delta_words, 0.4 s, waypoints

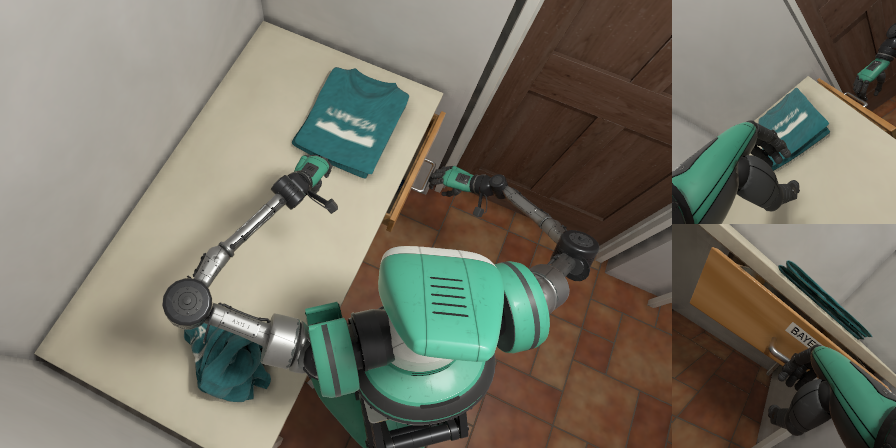R 374 1501 697, -30 94 14, -84 -33 44, 34, tips 15 22 124, 21 71 125, 4 71 125, -12 72 122, -28 74 109. L -22 1198 579, 6 99 15, -44 16 -89, 32, tips 15 -23 124, 21 -70 126, 4 -70 125, -13 -71 121, -28 -73 109. Base. Camera 2187, 2 93 35, 100 -2 0

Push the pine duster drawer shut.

R left 8 up 2 away 4 tipaway 0 open 2t500500501i500500500m500505502r499501501l499499501 L left 1 open 1t500499500i500499500m500500500l500500500 B500500500
